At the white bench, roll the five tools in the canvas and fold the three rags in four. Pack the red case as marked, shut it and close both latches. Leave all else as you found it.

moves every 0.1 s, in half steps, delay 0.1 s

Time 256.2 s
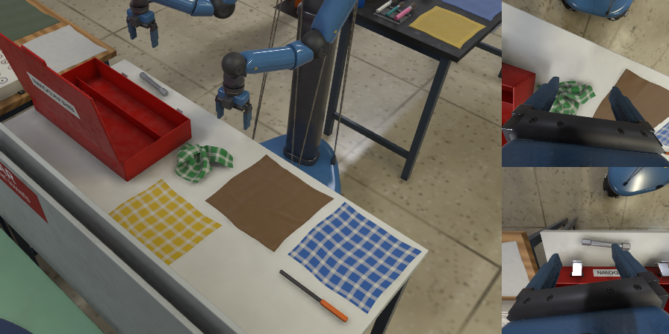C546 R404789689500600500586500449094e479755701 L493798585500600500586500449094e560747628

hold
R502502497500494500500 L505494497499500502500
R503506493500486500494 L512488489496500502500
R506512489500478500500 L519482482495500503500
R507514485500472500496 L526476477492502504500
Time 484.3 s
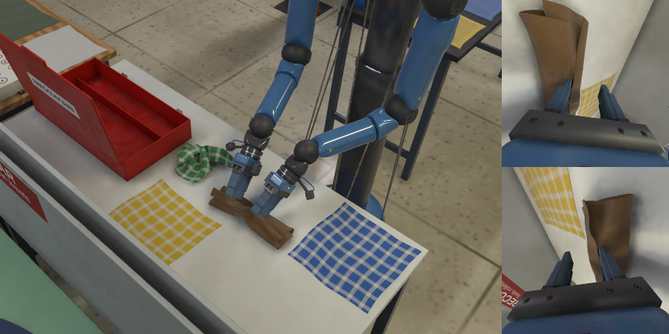C546 R494812513465566434545574550049e545755624 L514811497442566453455425451052e620755555

R481504479 L481504479
R482504481 L481504479
R482504481 L481506479
R482508481 L481508479
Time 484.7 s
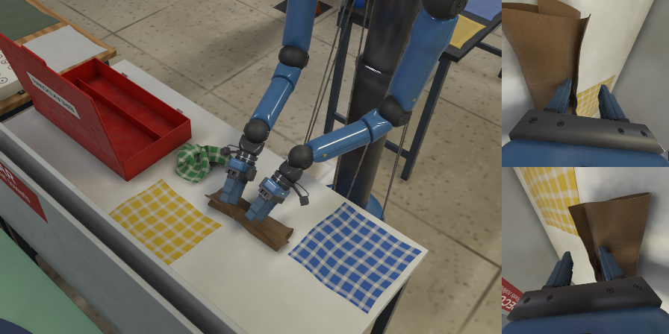C546 R490813508465566434545574550049e542754618 L509813492442566453455425451052e614754552

R482510481 L484512482
R484512482 L484512482
R487516484 L485514483
R488514486 L488514486
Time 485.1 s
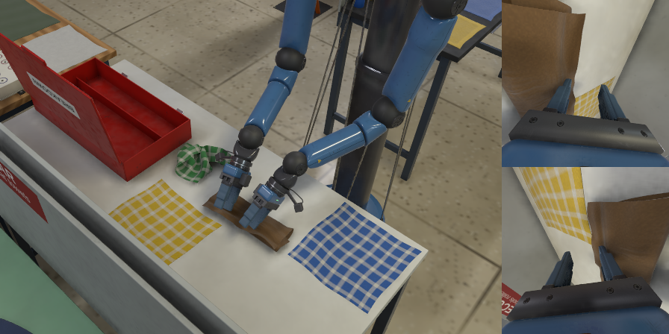C546 R486815504465566434545574550049e539753613 L505815488441566453455425451052e608753549

R490512490 L492512488
R493510492 L493510492
hold
hold
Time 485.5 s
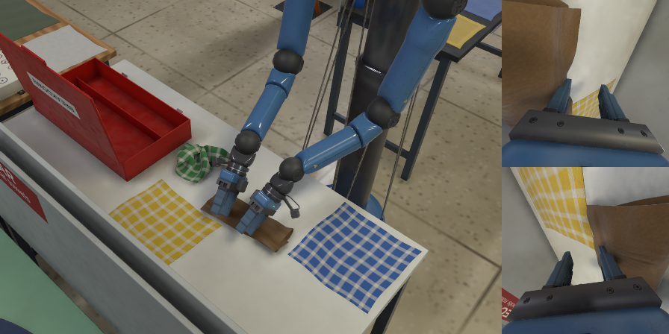C546 R484818501465566434545574550049e537752608 L503818485441566453455425451051e604751547

hold
hold
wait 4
R494490498 L498484496
R490474497501500498500 L499468492500498500496
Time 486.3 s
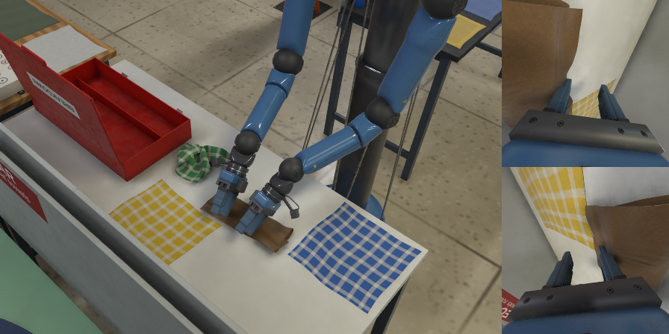C546 R484818501465566434545574550049e537752608 L503818485441566453455425451051e604751547

R495458509509502495497 L513458493508498493500
R504452524520504491496 L528454497517498482494
R509450530524506489500 L536450500519498479500
R511450532523506487500 L539450503521500481500
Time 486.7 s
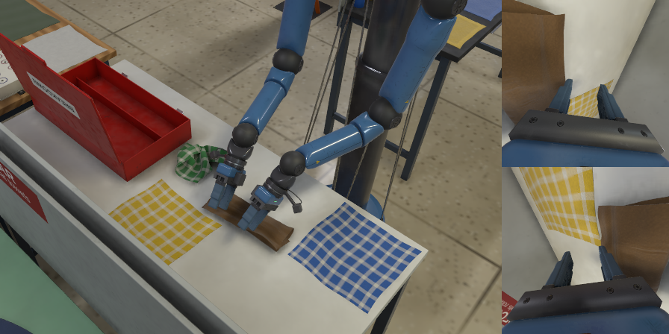C546 R483810503466573440549568555049e537752609 L506810484446572456452431446046e606752547

R511452532522506489495 L539452503518498481500
R512452530520504491495 L537452504512498482495
R513452528519504492500 L539452506510498485500
R515450530516504492497 L541452507510496485497
